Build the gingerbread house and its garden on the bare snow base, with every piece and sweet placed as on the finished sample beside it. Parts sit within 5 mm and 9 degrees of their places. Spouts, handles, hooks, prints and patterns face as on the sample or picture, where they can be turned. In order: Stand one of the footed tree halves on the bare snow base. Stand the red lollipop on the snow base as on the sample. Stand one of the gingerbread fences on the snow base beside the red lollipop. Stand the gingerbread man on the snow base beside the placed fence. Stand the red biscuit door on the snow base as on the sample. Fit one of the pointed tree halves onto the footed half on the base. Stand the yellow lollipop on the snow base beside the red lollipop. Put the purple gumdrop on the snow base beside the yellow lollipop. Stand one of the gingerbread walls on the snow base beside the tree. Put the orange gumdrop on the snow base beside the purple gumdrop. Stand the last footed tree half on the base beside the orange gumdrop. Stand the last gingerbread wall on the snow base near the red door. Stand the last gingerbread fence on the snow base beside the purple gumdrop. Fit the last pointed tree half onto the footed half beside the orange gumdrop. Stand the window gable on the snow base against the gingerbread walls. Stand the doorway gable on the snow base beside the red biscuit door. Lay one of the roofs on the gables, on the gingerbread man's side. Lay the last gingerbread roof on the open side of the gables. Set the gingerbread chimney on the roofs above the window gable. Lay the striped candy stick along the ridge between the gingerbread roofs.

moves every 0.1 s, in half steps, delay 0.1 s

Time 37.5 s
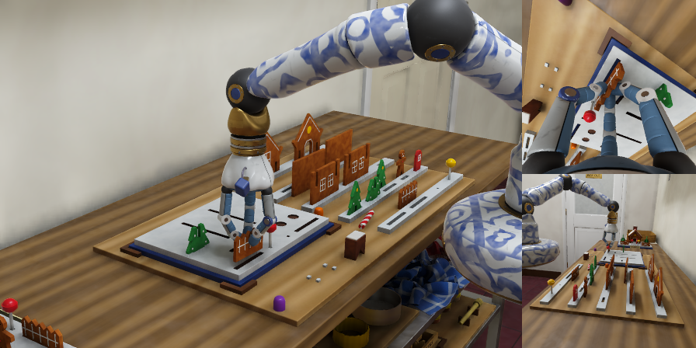C520 R496634545500600493418504557004t500489646i507506645m492506644e562539513

R502506496t500513493m511490492
R501506499
R500508503i488488491m510490492
R501508504
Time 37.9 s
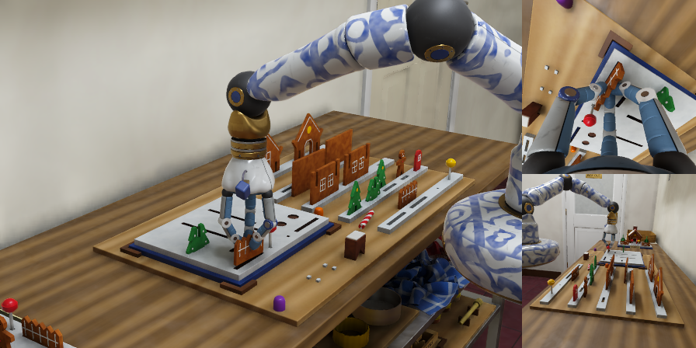C520 R496635545500600493418504557004t500488646i507506645m492506644e561539513

R501508504
R501508504
R500510503501500499500i489489491
R499510499503500497500m510491493
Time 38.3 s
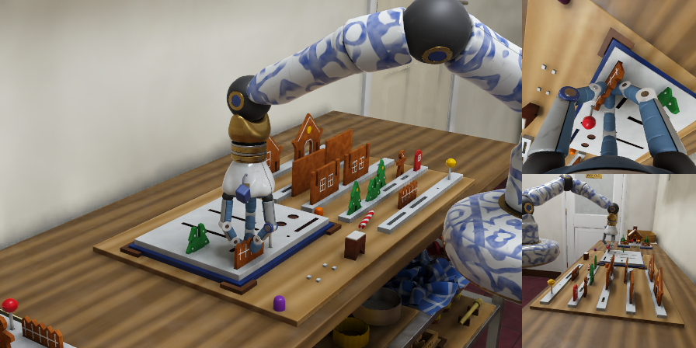C520 R496637545500600493418504557004t500488646i507506645m492506644e561540513

R499510496504500496500
R499508496506500495500t500513493i487491491m512492492
R499504499
hold
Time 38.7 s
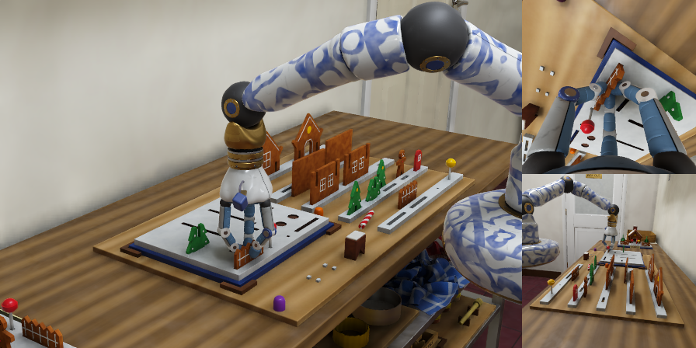C520 R496639545503600496418505557004t500488646i507506645m492506644e560543512

hold
Rt500506497i493495496m506496496
Rt500499500i499500500m501500500
Ri501500500m499500500
Rt500499500i502501500m498501500
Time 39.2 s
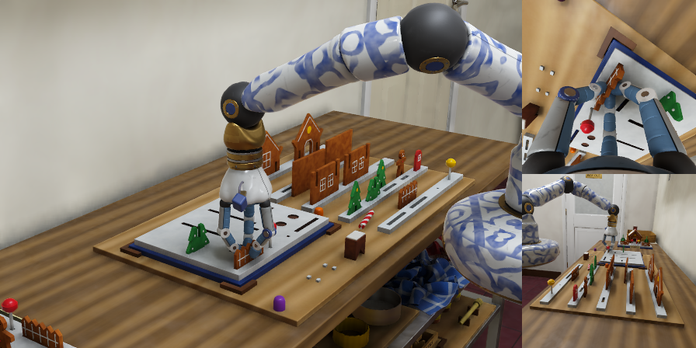C520 R496639545503600496418505557006t500487646i508507645m492507645e560543512

Rt500499500m498501500
Rt500498500i503501500m497501500
Rt500494500i508503501m493503501
Rt500494500m493503501
R500500500i506502501m495502502
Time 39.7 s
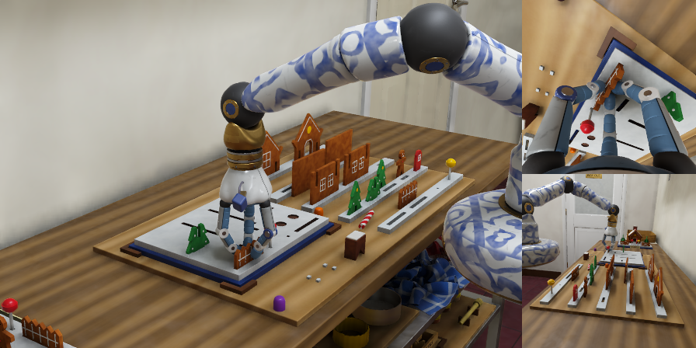C520 R496639545503600496418505557016t500482646i513509646m487509645e560543512

Rm497501501
R499486501m498500501
R497462503
R501446510t500495500i506503500m494503500e513478502
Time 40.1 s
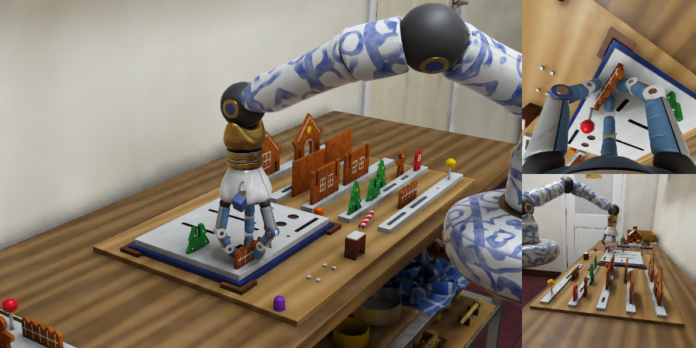C520 R496637545503600496418505557024t500479646i517510646m483510646e561541513

R509446516500498500500
R524454535
R543460558500498500500t500498500
R556470579501498501500
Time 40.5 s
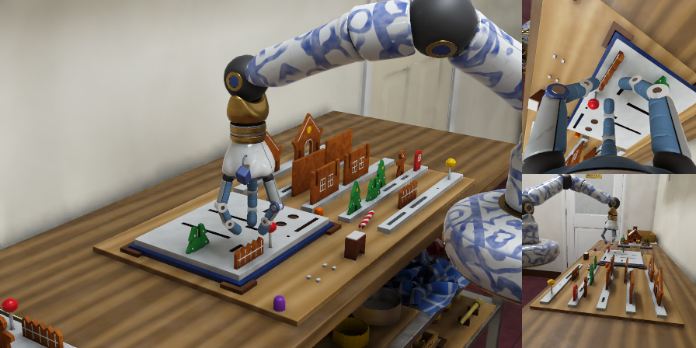C520 R499626551503600496418504556035t500475646i522513646m478513646e564534515

R562480585e515464525
R563488586501498499500e510472526
R563492589501496499500e507474531
R564494590e504474537
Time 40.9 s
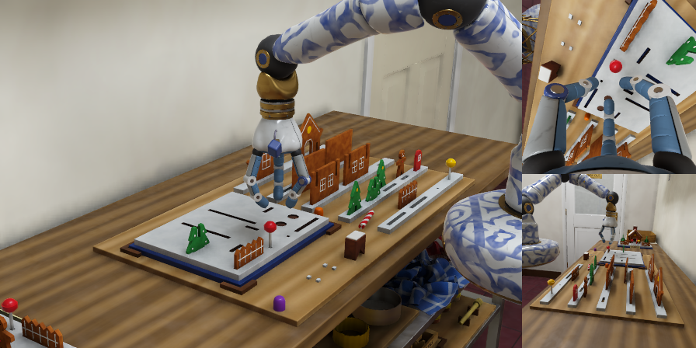C520 R513622568502600497417504555036t500474646i523513646m477513646e567526521

R563494589503498500500e503476538
R562494587503498500500e503478541
R564496588e501482545
R564496588500498500500e498484548
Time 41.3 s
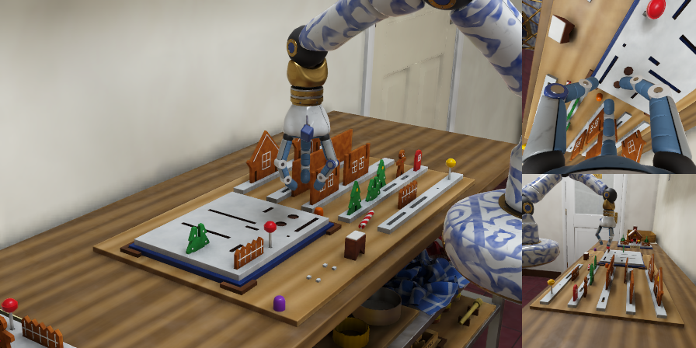C520 R526621587502600498416503554036t500474646i523513646m477513646e568521531

R562498587501496501500e495488551
R562498587
R563500589503498500500
R563500589
